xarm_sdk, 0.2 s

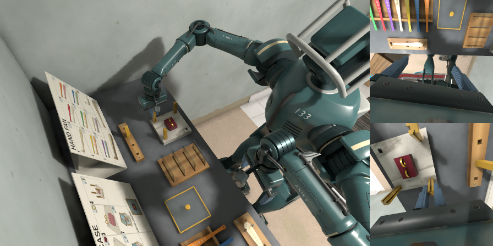R 494 -323 864, 0 -2 -100, 98 20 0, 14. L 307 172 1070, 0 0 -100, 0 -100 0, 110. Base. Camera 622 386 1768, -22 -55 -81, -95 32 4
right.set_servo_cartesian([494.2, -323.2, 863.6, -179.9, 1.1, 101.3])
right.set_gripper_position(106)
left.set_servo_cartesian([307.3, 172.4, 1070.4, 180.0, 0.0, 0.1])
left.set_gripper_position(850)
base.move(0.0, 0.0, 0.0)

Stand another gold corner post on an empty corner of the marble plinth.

right.set_gripper_position(191)
left.set_servo_cartesian([307.4, 172.4, 1070.4, 180.0, 0.0, 0.1])
